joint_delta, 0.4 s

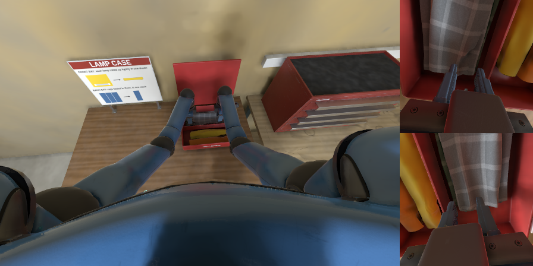R joints -2 28 69 0 -99 -88, 593 -192 67, -3 1 -100, 100 0 -3, 36. L joints -22 35 57 1 -94 -68, 592 10 68, -3 0 -100, -100 0 3, 34. Torso joints 748. Base. Head -6 63. Camera 94 -7 834, 45 -5 -89, -10 -99 0

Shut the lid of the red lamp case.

R500465638500454501509 L493455659479439504511 B500500500
